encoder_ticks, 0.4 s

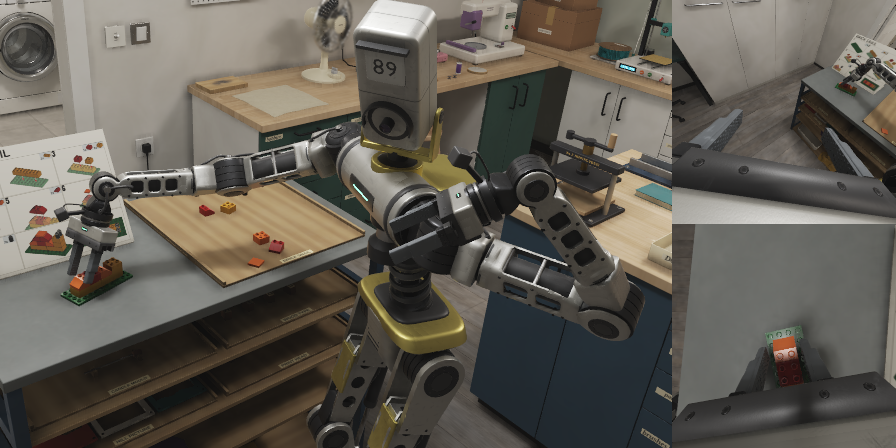R joints 60 31 -41 46 -116 72 -35, 644 -317 56, 34 24 -91, 58 -81 0, 44. L joints 101 132 -35 132 -40 79 -10, 202 344 453, 80 -30 -52, -42 -90 -13, 110. Torso joints 464. Base. Camera 663 1190 985, -34 -81 -47, -93 35 7
2735,2406,1577,2576,730,2871,1655,44,3194,3551,1651,3547,1597,2951,1931,110,464,0,0,2048

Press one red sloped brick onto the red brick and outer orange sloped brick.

2604,2583,1615,2907,792,2933,1757,47,3195,3552,1650,3547,1596,2951,1930,110,464,0,0,2048
